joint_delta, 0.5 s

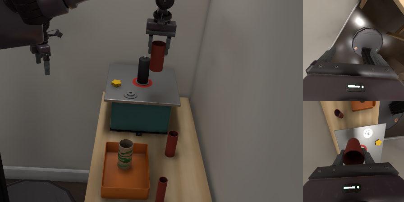R joints 112 25 -119 82 -73 22 -90, 557 -155 396, 0 0 -100, -83 56 0, 54. L joints -47 -3 2 135 16 -88 -20, 221 254 192, 0 0 -100, 0 -100 0, 110. Torso joints 871. Base. Camera -173 -1101 939, 51 66 -55, 83 -55 11

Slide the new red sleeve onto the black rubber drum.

R515326490376503588553496 L500501499500500500501500 B500500500
